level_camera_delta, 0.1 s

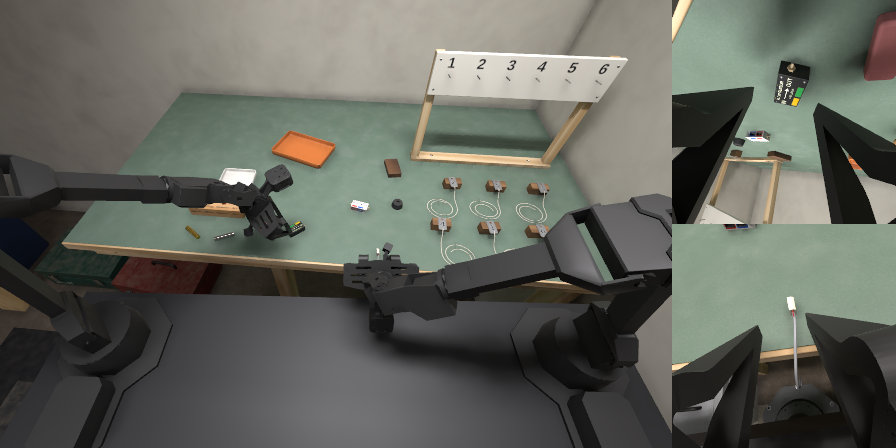R 94 602 375, 4 64 76, 100 -3 -2, 34. L -126 590 469, 48 84 27, -51 2 86, 46. Camera 640, 0 78 62, 100 0 0

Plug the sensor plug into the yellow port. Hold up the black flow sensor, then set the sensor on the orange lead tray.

L499501496500499504501
